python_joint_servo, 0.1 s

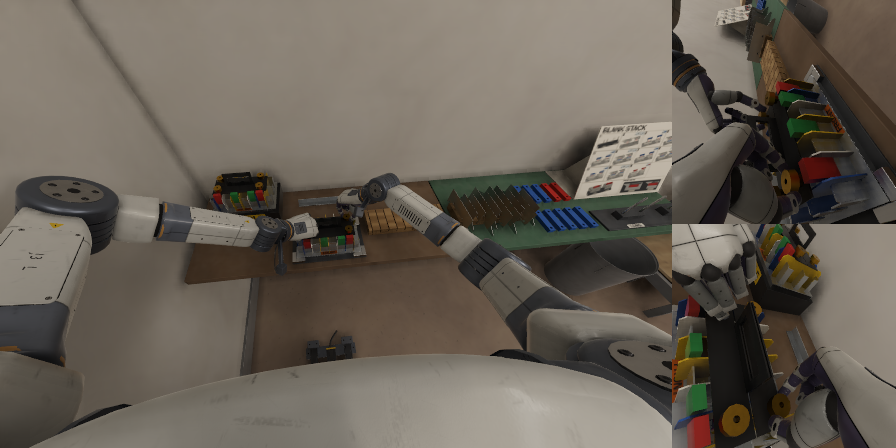R joints 42 25 -49 73 58 -53 -20, 629 -108 104, 1 1 -100, 67 74 1, 10, tips 13 29 124, 15 64 125, 7 44 72, -10 40 63, -21 39 57. L joints 81 26 -128 92 -3 -21 52, 574 42 103, 55 6 -84, -15 99 -3, 10, tips 15 -28 124, 15 -64 125, 6 -44 72, -10 -40 64, -21 -39 58. Torso joints 892. Base. Head -7 53. Camera 124 -8 744, 59 -7 -80, -12 -99 0
right.servo_j([0.730, 0.438, -0.861, 1.268, 1.007, -0.927, -0.352])
right.gripper.move(0.010)
right.move_thumb(0.013, 0.029, 0.124)
right.move_index(0.015, 0.064, 0.125)
right.move_middle(0.007, 0.044, 0.072)
right.move_ring(-0.010, 0.040, 0.063)
right.move_little(-0.021, 0.039, 0.057)
left.servo_j([1.421, 0.455, -2.228, 1.611, -0.053, -0.361, 0.915])
left.gripper.move(0.010)
left.move_thumb(0.015, -0.028, 0.124)
left.move_index(0.015, -0.064, 0.125)
left.move_middle(0.006, -0.044, 0.072)
left.move_ring(-0.010, -0.040, 0.064)
left.move_little(-0.021, -0.039, 0.058)
torso.move(0.892)
base.move(0.000, 0.000, 0.000)
head.move(-0.119, 0.930)

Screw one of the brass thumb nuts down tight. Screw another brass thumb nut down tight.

right.servo_j([0.634, 0.405, -0.809, 1.412, 0.553, -0.981, 0.243])
right.gripper.move(0.000)
right.move_thumb(0.016, 0.041, 0.121)
right.move_index(0.017, 0.052, 0.121)
right.move_middle(0.007, 0.044, 0.069)
right.move_ring(-0.010, 0.040, 0.061)
right.move_little(-0.020, 0.039, 0.054)
left.servo_j([1.409, 0.495, -2.190, 1.462, -0.230, 0.131, 0.792])
left.gripper.move(0.000)
left.move_thumb(0.016, -0.039, 0.121)
left.move_index(0.018, -0.050, 0.121)
left.move_middle(0.006, -0.044, 0.069)
left.move_ring(-0.010, -0.040, 0.061)
left.move_little(-0.020, -0.040, 0.055)
